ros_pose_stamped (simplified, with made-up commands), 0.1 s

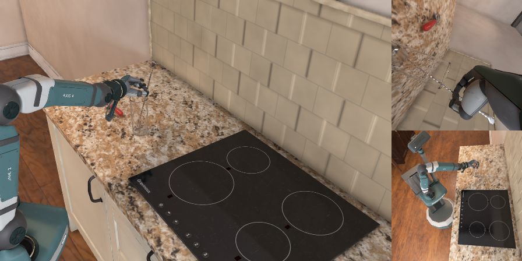R 305 583 180, 79 49 -37, -48 87 13, 0, tips 18 39 106, 19 52 108, 7 45 63. Camera 642 -645 879, -11 82 -57, 99 15 3
pose: {position: {x: 0.3048, y: 0.5826, z: 0.1802}, orientation: {x: -0.172, y: 0.810, z: 0.192, w: 0.527}}
gripper: {position: 0.0000}
thumb: {thumb_x: 0.0183, thumb_y: 0.0386, thumb_z: 0.1062}
index: {index_x: 0.0195, index_y: 0.0519, index_z: 0.1079}
middle: {middle_x: 0.0069, middle_y: 0.0446, middle_z: 0.0632}

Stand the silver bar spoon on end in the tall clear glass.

pose: {position: {x: 0.3039, y: 0.5829, z: 0.1750}, orientation: {x: -0.172, y: 0.811, z: 0.191, w: 0.526}}
thumb: {thumb_x: 0.0193, thumb_y: 0.0496, thumb_z: 0.1001}
index: {index_x: 0.0216, index_y: 0.0399, index_z: 0.0988}
middle: {middle_x: 0.0069, middle_y: 0.0447, middle_z: 0.0630}
